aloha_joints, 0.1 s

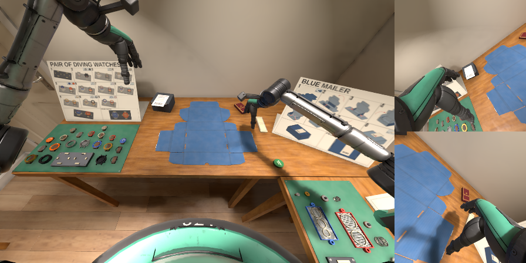R joints 50 50 -53 96 43 -72 39, 552 -252 1013, -8 -6 -100, 100 -2 -8, 96, tips 15 -12 123, 21 106 124, 4 106 125, -13 107 122, -28 104 102. L joints 66 43 -35 106 52 -102 38, 517 212 1252, 0 0 -100, -100 0 0, 96, tips 15 12 123, 21 -106 124, 4 -106 125, -13 -107 122, -28 -104 102. Torso joints 392. Base. Head 0 48. Camera 85 0 1448, 66 0 -75, 0 -100 0
[1.146, 0.752, -0.615, 1.857, 0.899, -1.787, 0.659, 1.00, 0.015, 0.012, 0.123, 0.021, -0.106, 0.124, 0.004, -0.106, 0.125, -0.013, -0.107, 0.122, -0.028, -0.104, 0.102, 0.880, 0.865, -0.932, 1.669, 0.750, -1.252, 0.676, 1.00, 0.015, -0.012, 0.123, 0.021, 0.106, 0.124, 0.004, 0.106, 0.125, -0.013, 0.107, 0.122, -0.028, 0.104, 0.102, 0.392, 0.000, 0.000, 0.000, 0.001, 0.838]

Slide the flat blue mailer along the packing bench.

[1.120, 0.755, -0.625, 1.865, 0.885, -1.768, 0.664, 1.00, 0.015, 0.012, 0.123, 0.021, -0.106, 0.124, 0.004, -0.106, 0.125, -0.013, -0.107, 0.122, -0.028, -0.104, 0.102, 0.868, 0.860, -0.938, 1.658, 0.738, -1.234, 0.677, 1.00, 0.015, -0.012, 0.123, 0.021, 0.106, 0.124, 0.004, 0.106, 0.125, -0.013, 0.107, 0.122, -0.028, 0.104, 0.102, 0.392, 0.000, 0.000, 0.000, 0.001, 0.837]
